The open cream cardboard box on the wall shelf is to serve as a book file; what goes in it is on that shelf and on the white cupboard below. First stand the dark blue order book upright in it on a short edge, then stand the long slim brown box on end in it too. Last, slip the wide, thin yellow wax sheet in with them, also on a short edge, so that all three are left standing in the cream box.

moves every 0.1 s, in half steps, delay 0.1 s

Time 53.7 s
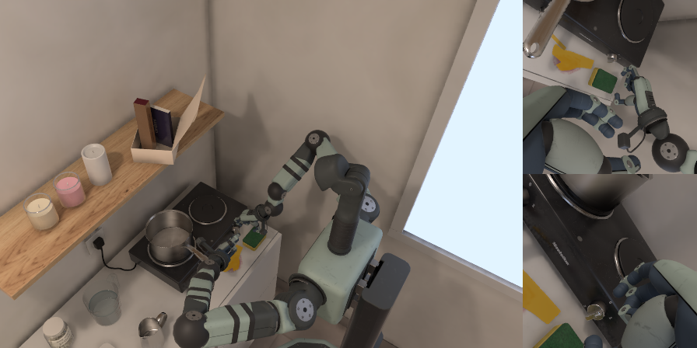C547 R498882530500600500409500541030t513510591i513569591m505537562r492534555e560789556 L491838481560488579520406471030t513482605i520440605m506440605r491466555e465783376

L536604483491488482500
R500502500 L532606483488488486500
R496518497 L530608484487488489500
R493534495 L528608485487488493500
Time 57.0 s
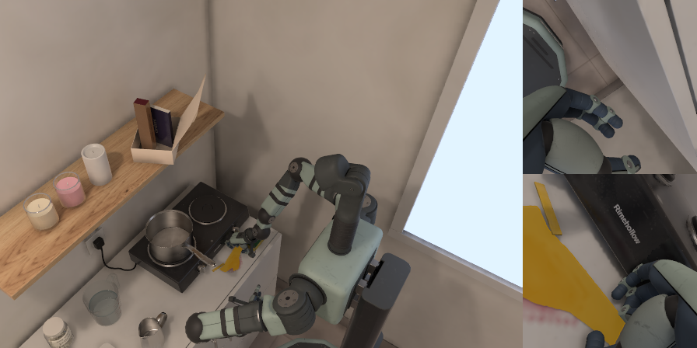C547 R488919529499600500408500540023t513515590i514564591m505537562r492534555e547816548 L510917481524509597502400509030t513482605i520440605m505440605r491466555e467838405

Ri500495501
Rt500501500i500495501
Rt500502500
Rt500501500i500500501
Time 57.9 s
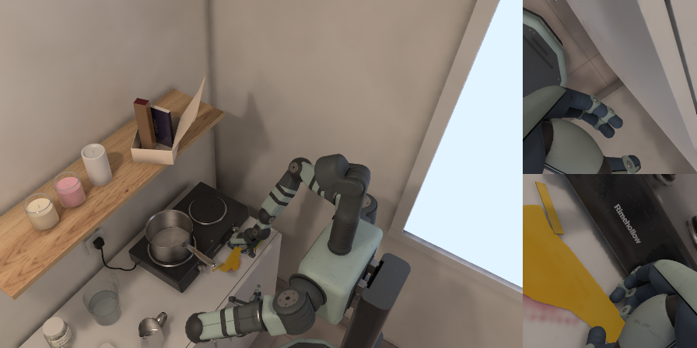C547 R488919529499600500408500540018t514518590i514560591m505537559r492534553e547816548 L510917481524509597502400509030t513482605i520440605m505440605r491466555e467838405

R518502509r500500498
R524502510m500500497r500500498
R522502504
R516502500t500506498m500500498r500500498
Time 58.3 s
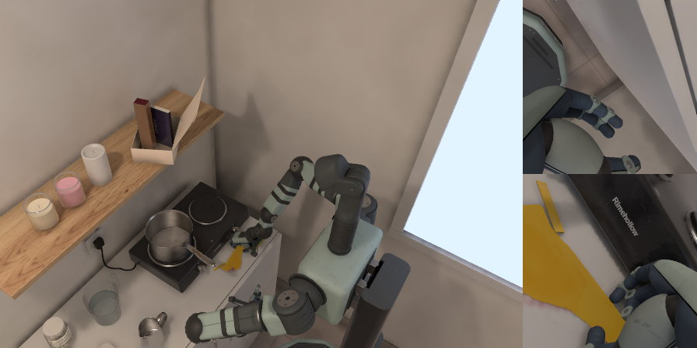C547 R491919531500600500408500539018t514517591i514560591m505537556r492534551e548815550 L510917481524509597502400509030t513482605i520440605m505440605r491466555e467838404

R511502499m500500498r500500498
hold
Rm500500498r500501498
hold
R505502497500496500500
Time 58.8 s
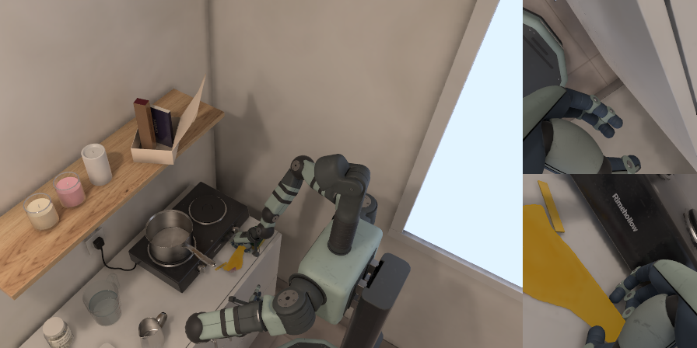C547 R492919531500600500408500539018t514518591i514560591m505537554r492535548e549815550 L510917481524509597502400509030t513482605i520440605m506440605r491466555e467838405

R505502497500490500500
R507502496500486500500m500501499r500501499
R507502496500484500500
R506502494499484498500
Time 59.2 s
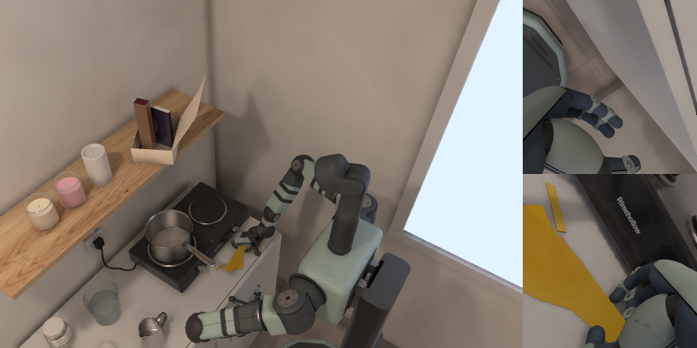C547 R492919530499600500405499531019t514518591i514560591m505538553r492536547e549814551 L510917481524509597502400509030t513482605i520440605m505440605r491466555e467838405

R506502494499482498500
R505502497500486500500
hold
hold
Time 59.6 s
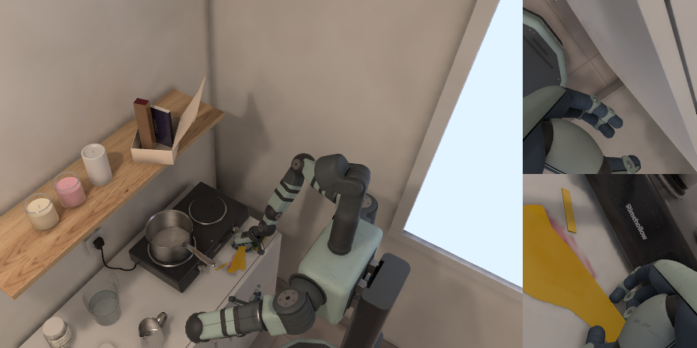C547 R492919530499600500403499523019t514518591i514560591m505538552r492536547e549813551 L510917481524509597502400509030t513482605i520440605m506440605r491466555e467838405

R502502492499484498500
R500502484499470498500
R499502480500462500500
R498502479500462500500
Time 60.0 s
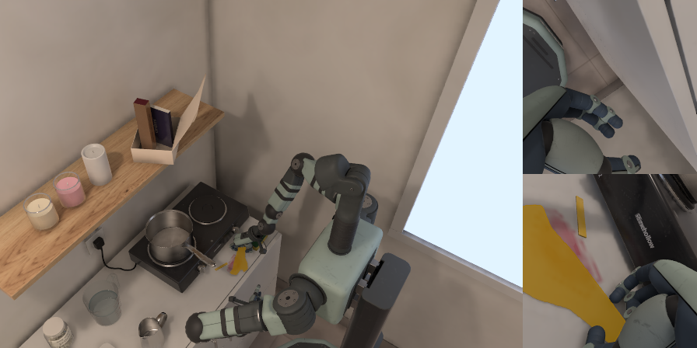C547 R492919528499600500400499506019t514518591i514560591m505538552r492536547e548812550 L510917481524509597502400509030t513482605i520440605m505440605r491466555e467838405

R499502480500462500500
R499502480500462500500e493504495
R499502480499462498500e492502493
R499502480499462498500e488500490
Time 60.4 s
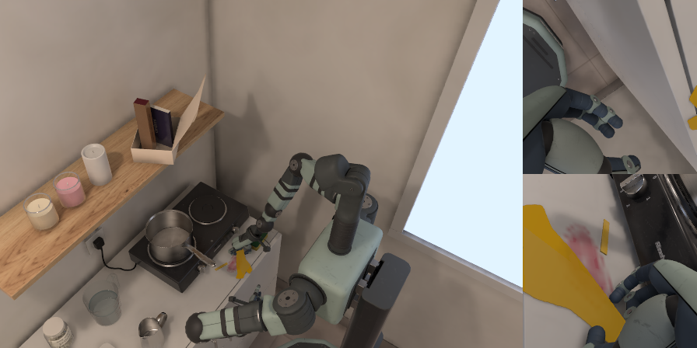C547 R491919524500600500402499479019t514518591i514560591m505538552r492536547e547811549 L510917481524509597502400509030t513482605i520440605m505440605r491466555e467837405

R499502480500462500500e488502490
R499502480500462500500
R498502479500462500500
R499502480500462500500
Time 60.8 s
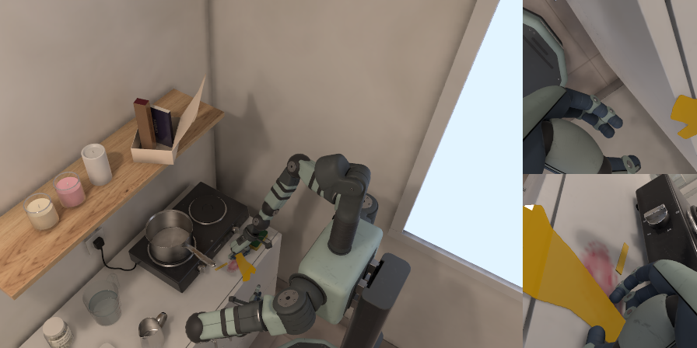C547 R490919520499600500412499453019t514518591i514560591m505538552r492536547e544811547 L510917481524509597502400509030t513482605i520440605m505440605r491466555e467838405

R499502480499462498500
R499502480501462497500
R498502479500462500500
R498502479500462500500
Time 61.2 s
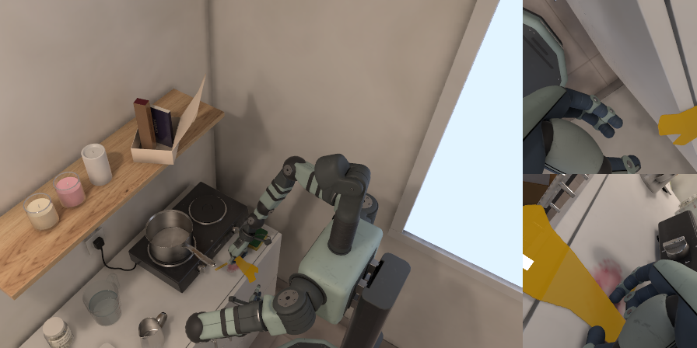C547 R489919516500600500428500431019t514518591i514560591m505538552r492536547e540811544 L510917481524509597502400509030t513482605i520440605m505440605r491466555e467838405

R500502479500462500500
R500502479500462500500
R499502480500464500500
R500502482499466498500
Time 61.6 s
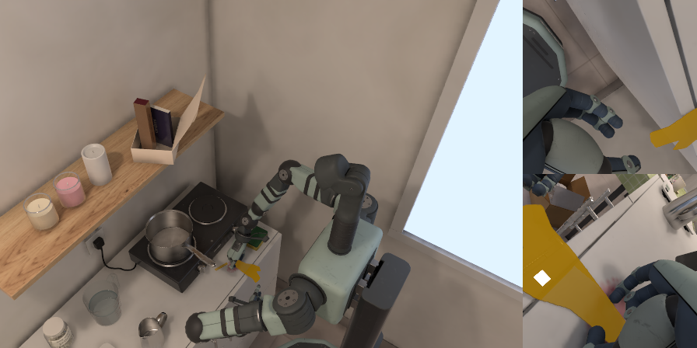C547 R488919513499600500449500414019t514518591i514560591m505538552r492536547e536812539 L510917481524509597502400509030t513482605i520440605m505440605r491466555e467838405

R501502486499478498500
hold
R504502498
hold
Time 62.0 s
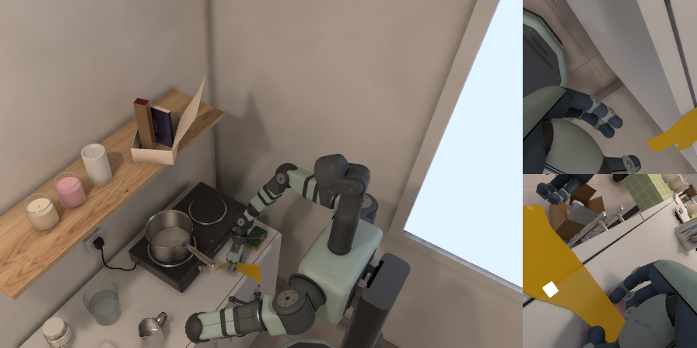C547 R488919511500600499458499409019t514518591i514560591m505538552r492536547e534813537 L510917481524509597502400509030t513482605i520440605m505440605r491466555e467838405

L502498504t500497500i500501500m500502500
L500500521t500494500i500505500m500505500
L498502539500498500500
L499502550t500499500i500502500m500502500
L502502551500498500500t501492498i500503499m500504499r500500499
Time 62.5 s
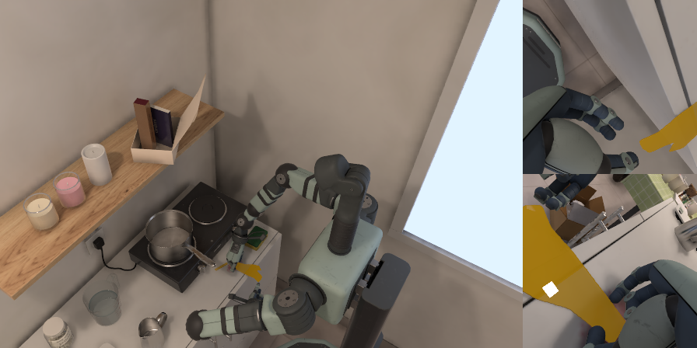C547 R488919511500600499458499409019t514518591i514560591m505538552r492536547e534813537 L509918486523509597502400508020t513477605i520444605m505444605r491466555e467838410

L500500552t500499500i500501500m500501500r501500500
L500500547500498500500t500495499i500503500m500503499r500500499
L500500530t501490497i499506499m499506498r500500498
Lt500502500i500500501m500499500r500500501
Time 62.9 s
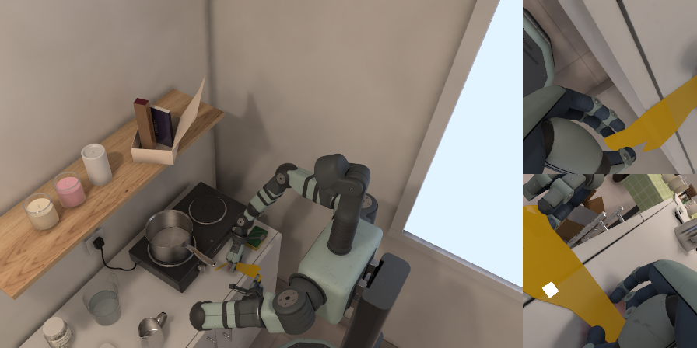C547 R488919511500600499458499409019t514518591i514560591m505538552r492536547e534813537 L509918497522508597502400508015t513473604i520446605m505446605r492466555e469839416

Li500498500m500498501r500500501
hold
hold
hold
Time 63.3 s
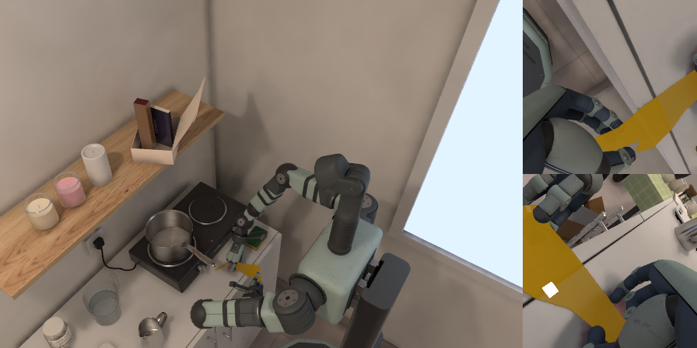C547 R488919511500600499458499409019t514518591i514560591m505538552r492536547e534813537 L509918497522509597502400508018t513475604i520445605m505446605r492466555e469839416

L501500502
L499500503
L501500502
hold
hold
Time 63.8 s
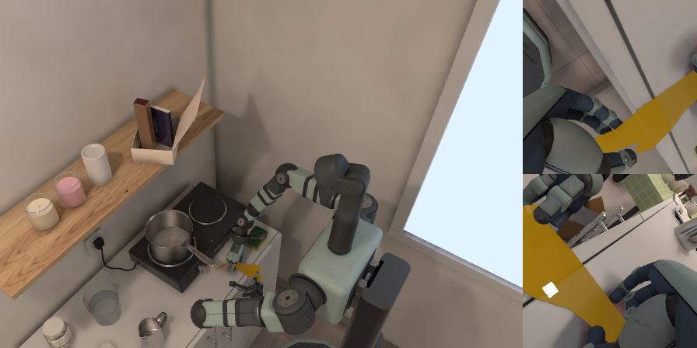C547 R488919511500600499458499409019t514518591i514560591m505538552r492536547e534813537 L509918497522509597502400508018t513476604i520445605m505446605r492466555e469839417

Lm500501500
Lt500496500i500503500m500505500
Li500504500
Lm500505500
Lt500497500i500504500m500505500
Lt500497500i500504500m500505500
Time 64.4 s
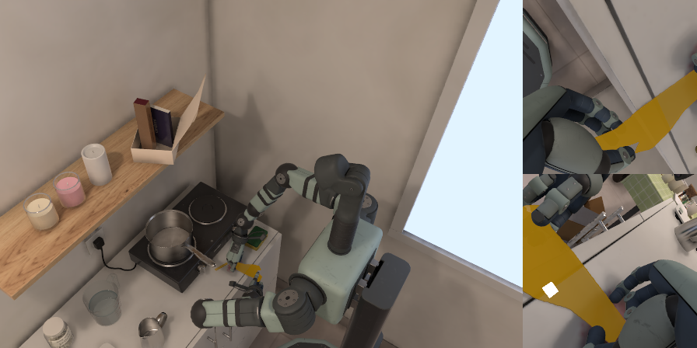C547 R488919511500600499458499409019t514518591i514560591m505538552r492536547e534813537 L509918497522509597502400508010t513472604i520449605m505451605r492466555e469839417

Lm500505500
Lt499497500i500504500m500500499
Lt499497500i500504500m500499499
Lt500497500i500504500
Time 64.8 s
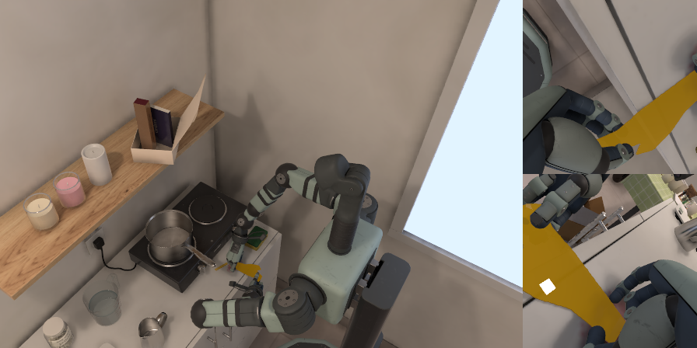C547 R488919511500600499458499409019t514518591i514560591m505538552r492536547e534813537 L509919497522509597502400509003t513469604i520453605m505453605r492466555e469839417

Lt500497500i500499500
Lt500497500i500499499
Lt500497500i500499499
Lt500500499i500502500
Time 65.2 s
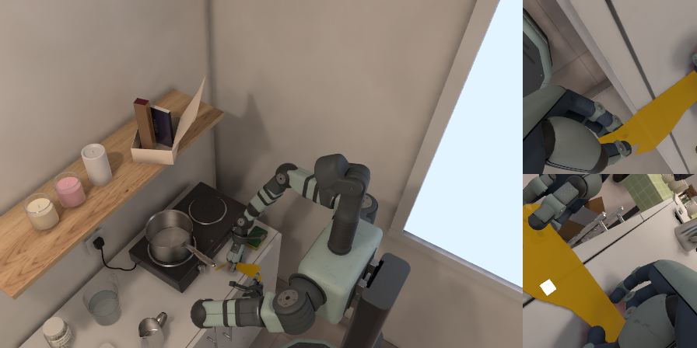C547 R488919511500600499458499409019t514518591i514560591m505538552r492536547e534813537 L509919497522509597502400508000t513466604i520453605m505452605r492466555e469839417

Lt501496498i499504499m500503499r500500499
Lt501492497i499507498m500505498r500500497
Lt501491497
Rt500505499i501493499
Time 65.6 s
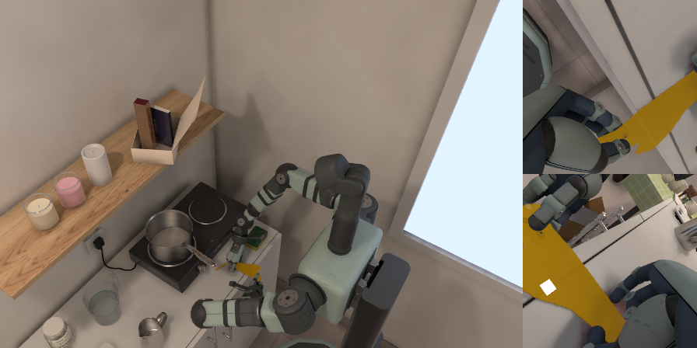C547 R488919511500600499458499409019t514518591i514560591m505538552r492536547e534813537 L509918497522509597502400508000t513464603i520454605m506454605r492466554e469839417

Rt500502500i500497500 Lr500500498
Rt500499500i500501500 Lm499504498r500500498
R503502501502500499500 Lr500500498
Rt500499500i500502500 Lr500500498
Rt500498500
R504502500500500500500t499496500i499504500 Lr500499498
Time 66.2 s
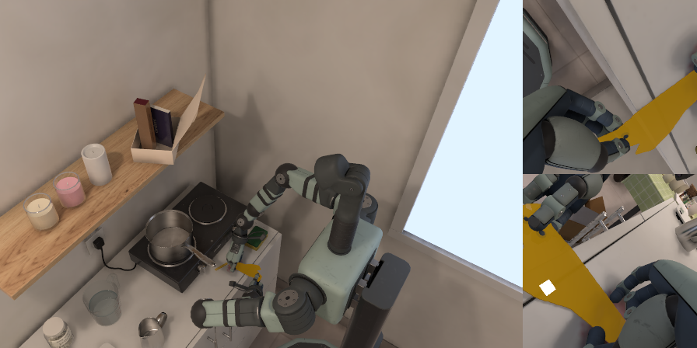C547 R488919511500600500458500409019t514517590i514560591m505538552r492536547e534813537 L509918497522509597502400508000t513464603i520454605m505454604r492466550e469839417

Rt499493500i499508500m500499502r500499502
Rt498493500i499509501m500500505r500499504
R503500501t498494500i499508501m500500506r500498506 Lr500499498
R504498503t499495500i499505501m500500505r500499505
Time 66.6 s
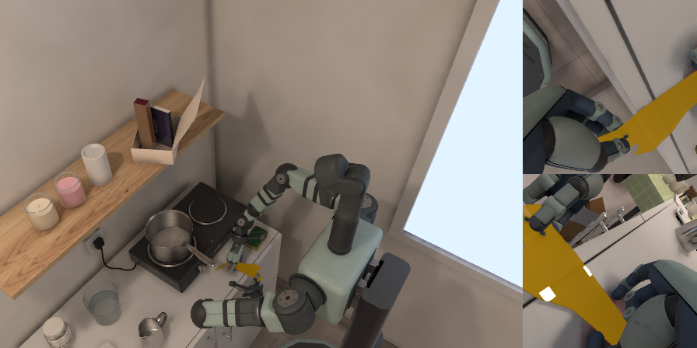C547 R488919511500600500458499409028t513512590i513568591m505537555r492535550e534812537 L509918497522509597502400508000t513464603i520454605m505454604r492465548e469839417

R504478503m500500505r500499504
R504452503500502500500t501499500i500501500m500499504r500500503
R516432512500508500500t501504500i501496500r500500501 L502492499
R535428527500514500500t501501500i500498500r500500501e533430537 L503484496
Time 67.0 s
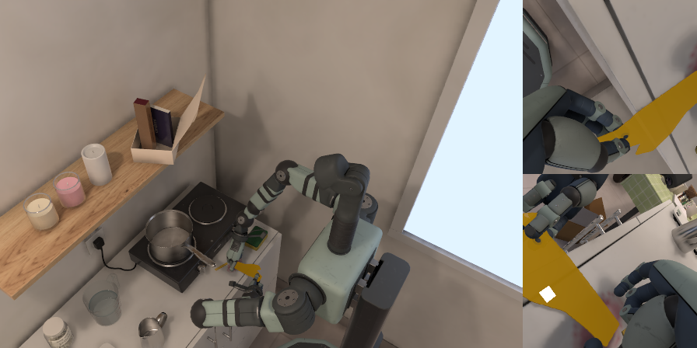C547 R489912512500600500457500410033t512509591i513571592m505537561r492534555e535804540 L509918498522509597502400509000t513464603i520454605m505454604r492464547e469839417

R552432543500522500500t500501500e552430547 L505478497
R565440554500528500500t500504499i500496499m500500499r500500499e565436549 L508476498
R571444562500530500500t500501500i500498500m500500501r500500501 L509474495
R571446562499530498500i500499500 L510472493
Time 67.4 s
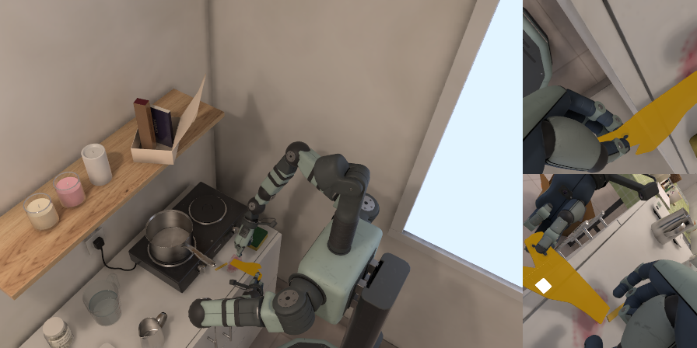C547 R500899521499600500442500418027t513512591i513567591m505536562r492534555e549789550 L510914497522509597502400509000t513464603i520454605m505454604r492464547e467836416

R570444560499530498500m500500501r500500501 L511470492
R571446557500530500500 L513470491
R571446557502532499500 L513470491
R568448555502530499500 L511470492
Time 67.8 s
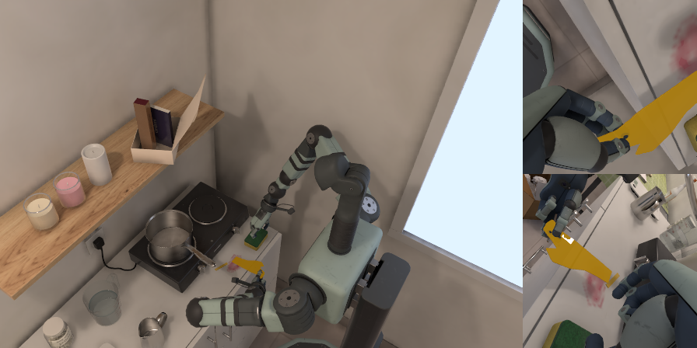C547 R515887534499600500425499433028t513512591i513567591m505536563r492534556e568777556 L512908496522509597502400509000t513464603i520454605m505454604r492464547e466833415

R544464536500518500500 L508480494
R518486513
hold
hold
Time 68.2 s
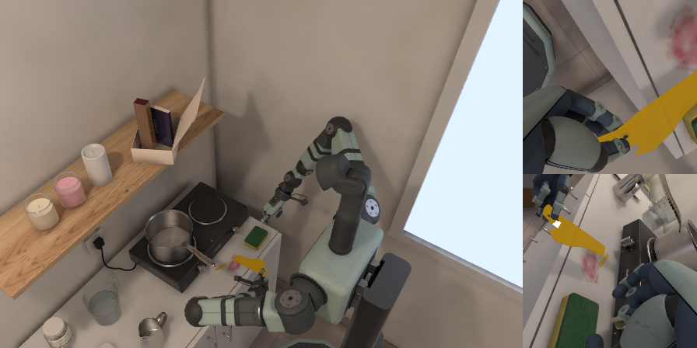C547 R523882541499600500418499442028t513512591i513567591m505536563r492534556e576773556 L514905495522509597502400509000t513464603i520454605m505454604r492464547e465832414

hold
hold
R503498496 L504498495
R503498496
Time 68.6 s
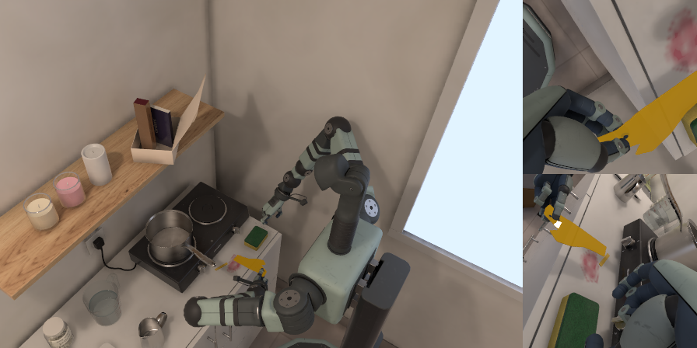C547 R522882541500600500418500442028t513512591i513567591m505536563r492534556e575773556 L513905495522509597502400508000t513464603i520454605m505454604r492464547e465832414

hold
hold
L510472490497516504500
R501498497500502500500 L519444481498530508500
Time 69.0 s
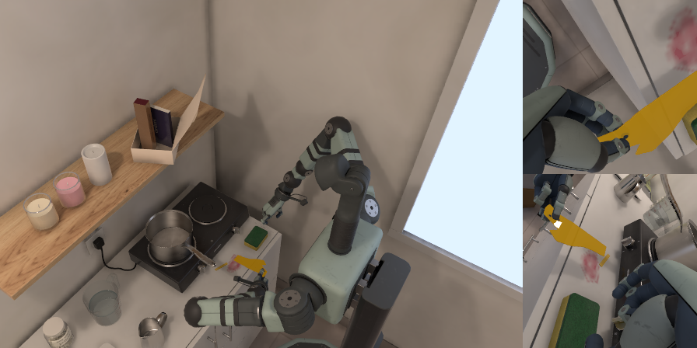C547 R522882541500600500418500442028t513512591i513567591m505536563r492534556e575773556 L514903494526509596503400509000t513464603i520454605m505454604r492464547e464829414

L515434474495536512500
L506438469494536514500
L494438467493534517500
L486438469492532520500
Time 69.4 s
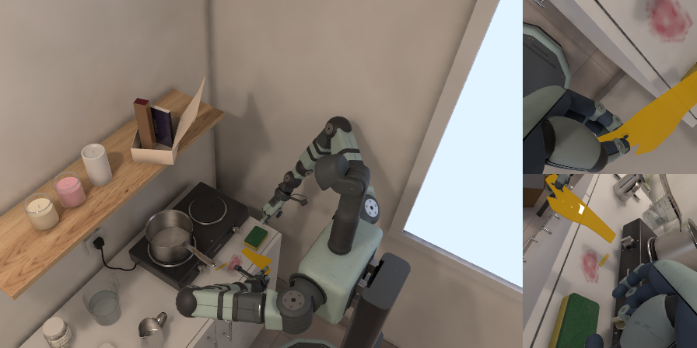C547 R522882540500600500418500443028t513512591i513567591m505536563r492534556e576773556 L516890488548517586516402511000t513464603i520454605m505454604r492464547e460811413

L478440471494530523500
L473442474495530525500
L471442479497530524500
L470440482498528526500
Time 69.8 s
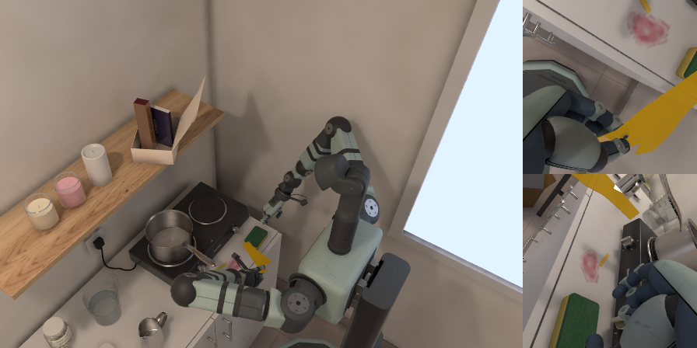C547 R522882540500600500418500443028t513512591i513567591m505536563r492534556e576773556 L511877483561529573535407509000t513464603i520454605m505454604r492464547e460791411

L469442485499528528500t500492497m500503499
L469442489499528528500
L469442494501528527500e520436478
L470442495501526527500
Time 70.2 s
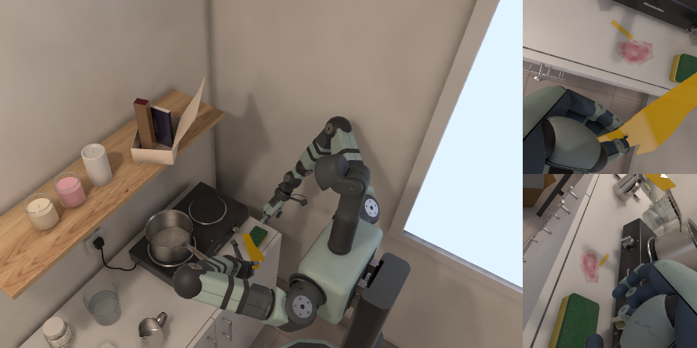C547 R522882540500600500418500443028t513512591i513567591m505536563r492534556e576773556 L505866480568543560554416500000t513464603i520455605m505454605r492464547e464775407

L469442496502526526500
L470442498502528526500
L470440503502528526500
L471440504503528528500
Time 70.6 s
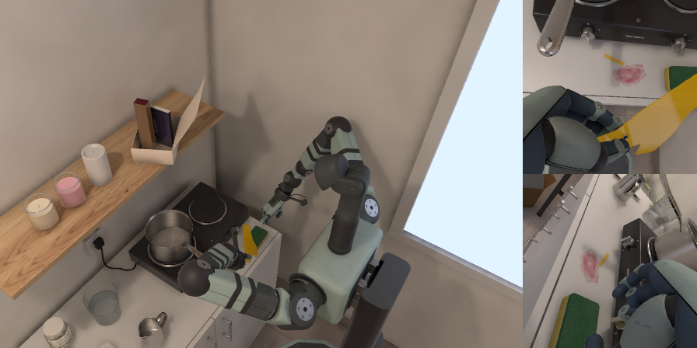C547 R522882540500600500418500443028t513512591i513567591m505536563r492534556e575773556 L498854480569555547567427487000t513464603i520455605m505453605r492464547e470763402

L470438507503528528500
L470438507502528526500
L469436510502528526500
L469434510504528525500
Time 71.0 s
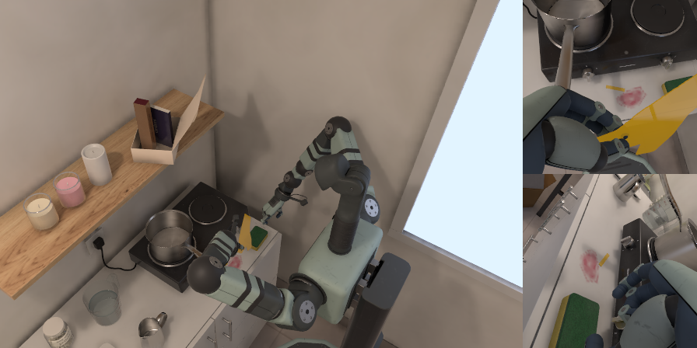C547 R522882540500600500418500443028t513512591i513567591m505536563r492534556e575773556 L491841481565568534576442471000t513464603i520455605m505453605r492464547e476754399

L470430511504528525500
L468428512504528525500
L466426513504528525500
L465424512504530525500
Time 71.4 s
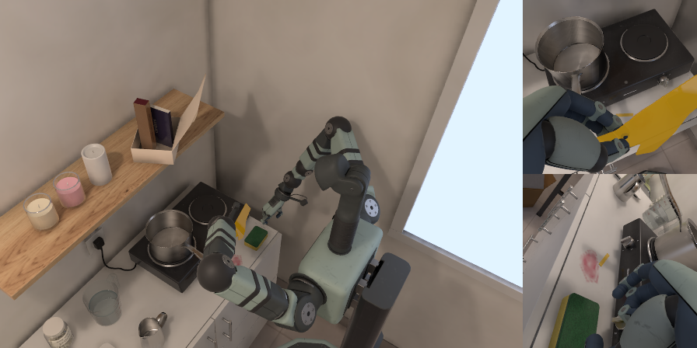C547 R522882540500600500418500443028t513512591i513567591m505536563r492534556e575773556 L484826484558578524577457453000t512464603i520455605m505453605r492464547e483748396

L465422512506530524500
L464420513506528524500
L461418512507528526500
L461416512507528526500
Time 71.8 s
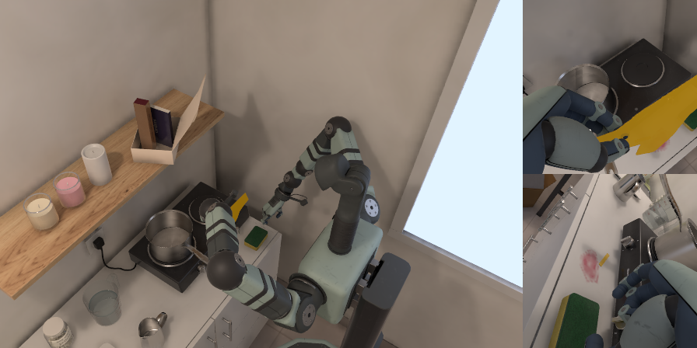C547 R522882540500600500418500443028t513512591i513567591m505536563r492534556e575773556 L475810487547587516572473436000t512464603i520455605m505453605r492464547e489743395

L458416511506528524500
L455416508508528523500
L452418507509528525500
L449418507508526528500
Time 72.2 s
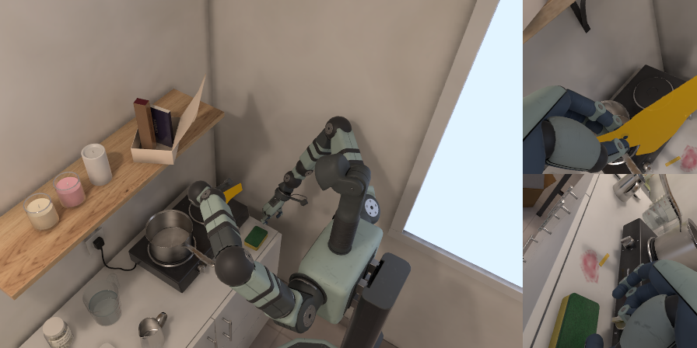C547 R522882540500600500418500443028t513512591i513567591m505536563r492534556e575773556 L465792489533594512560489421000t512464603i520455605m505453605r492464547e493740396

L447420503509524529500
L447420503509524529500
L446424501507522530500
L445428500508520532500
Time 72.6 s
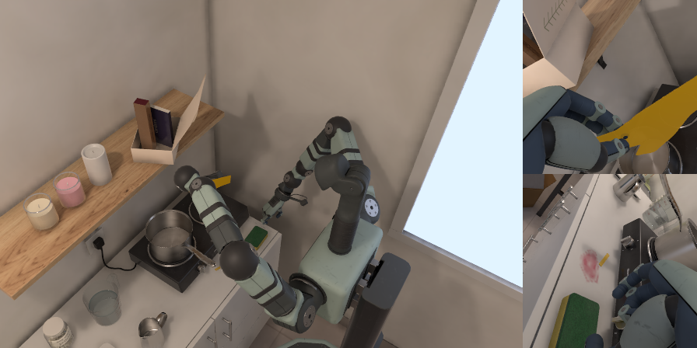C547 R522882540500600500418500443028t513512591i513567591m505536563r492534556e575773556 L453776490515598513546505412000t512464603i520455605m505453605r492464547e495739400

L445430500508520532500
L446430497506518533500
L449434498505514536500t501492497m500505498
L453436498505512536500
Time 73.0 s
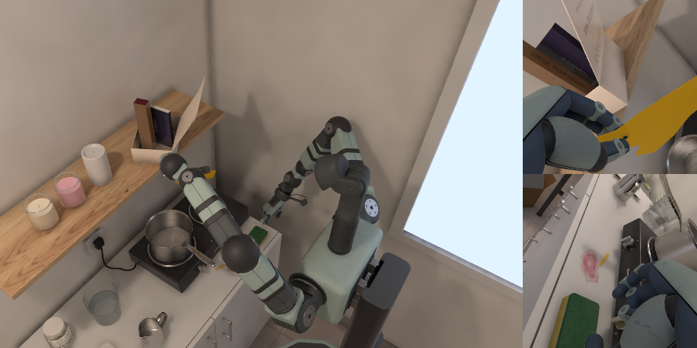C547 R522882540500600500418500443028t513512591i513567591m505536563r492534556e575773556 L440761491492598517531519407000t512464603i520455605m505453605r492464547e496738405

L455438497504512537500
L458438497502512538500
L461440498502510538500
L464444501501508536500
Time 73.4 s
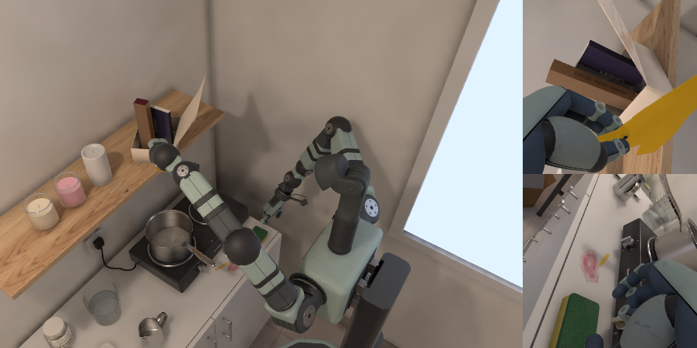C547 R522882540500600500418500443028t513512591i513567591m505536563r492534556e575773556 L430748491468593520517527405000t513464603i520455605m506454605r492464547e496739410

L470446503500506538500
L472448503498504539500
L476450506498504539500
L479452511497504538500
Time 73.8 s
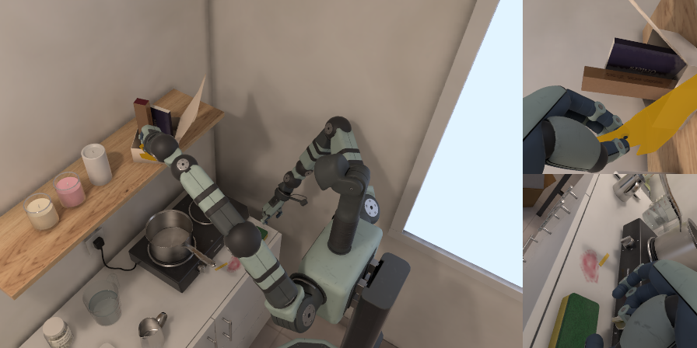C547 R522882540500600500418500443028t513512591i513567591m505536563r492534556e575773556 L423737492444581521506529404000t513464603i520455605m506454605r492464547e497739415

L482456517497504538500
L484460522497504538500
L487466527495504537500
L491472534495504537500
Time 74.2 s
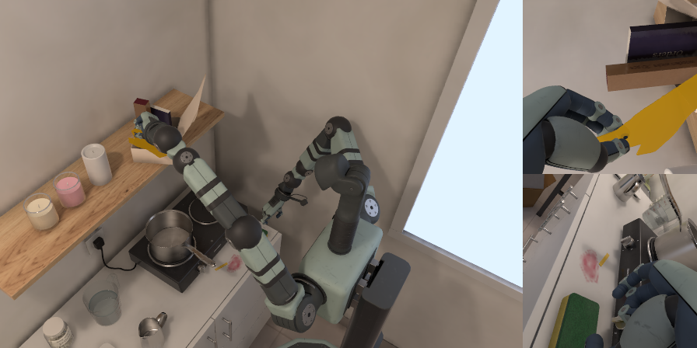C547 R522882540500600500418500443028t513512591i513567591m505536563r492534556e575773556 L418728497425563520495526403000t513464603i520455605m506454605r492464547e497741422

L494482544495506537500
L499492553493508538500
L502506567493508538500
L505518574494510535500
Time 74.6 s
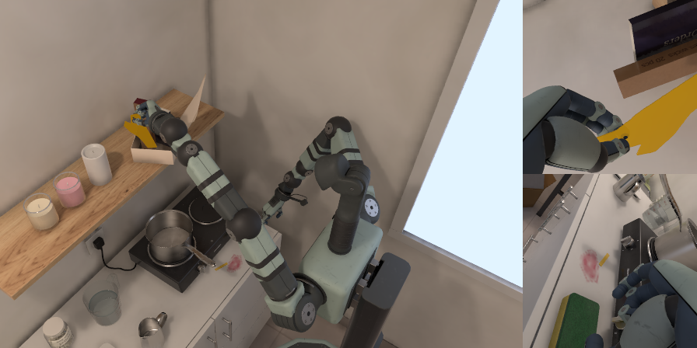C547 R522882540500600500418500443028t513512591i513567591m505536563r492534556e575773556 L417725509412542522484518403000t513464603i520455605m506454605r492464547e497745431

L506516549495508521500
hold
L502498492501500502500t502491497
L503498489
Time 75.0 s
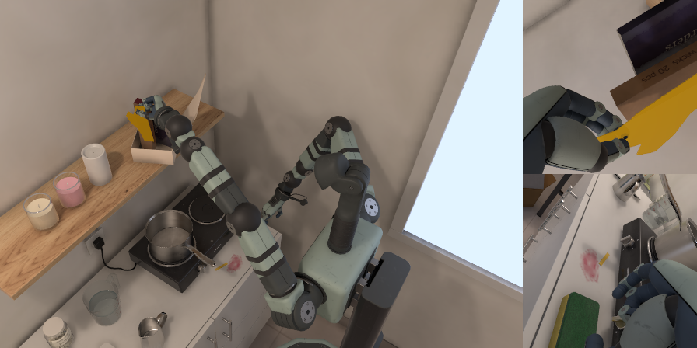C547 R522882541500600500418500443028t513512591i513567591m505536563r492534556e576773556 L417727517409534524480514403000t513464603i520455605m506454605r492464547e497747434

hold
hold
hold
L501504497
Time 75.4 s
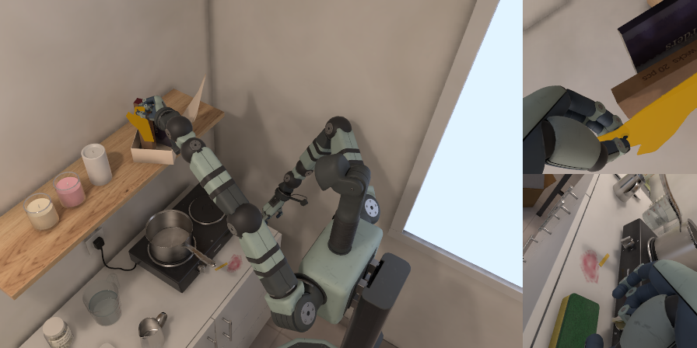C547 R522882541500600500418500443028t513512591i513567591m505536563r492534556e575773556 L417727516409534524480514403000t513464604i520455605m506454605r492464547e497747434

hold
L501500493
hold
hold
